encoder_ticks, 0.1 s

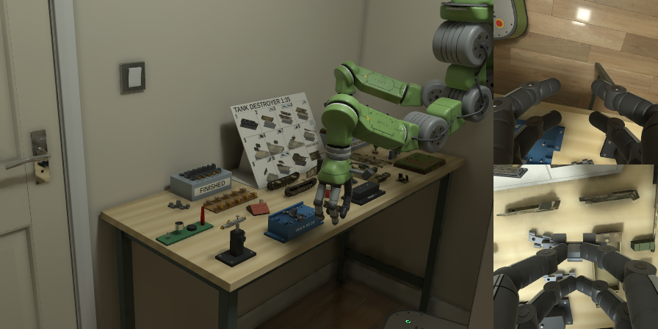R joints -14 -23 83 46 130 134 -104, 472 -104 127, 1 -1 -100, -37 -93 1, 6, tips 18 -12 146, 18 10 146, -18 5 145, -18 -5 145. L joints 60 -19 73 57 58 -145 -97, 282 545 135, 0 0 -100, 10 100 0, 29, tips 18 22 146, 18 -23 147, -18 -22 146, -18 22 146. Torso joints 752. Base. Camera -60 1680 658, 43 -84 -33, -88 -47 3
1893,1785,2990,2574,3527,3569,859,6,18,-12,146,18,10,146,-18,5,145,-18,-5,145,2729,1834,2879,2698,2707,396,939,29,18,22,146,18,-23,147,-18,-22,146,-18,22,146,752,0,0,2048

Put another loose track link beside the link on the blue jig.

1878,1787,2987,2575,3526,3575,873,0,18,5,139,18,-15,134,-18,-16,133,-18,16,133,2728,1834,2879,2697,2707,396,940,29,18,21,146,18,-22,147,-18,-22,146,-18,22,146,752,0,0,2048
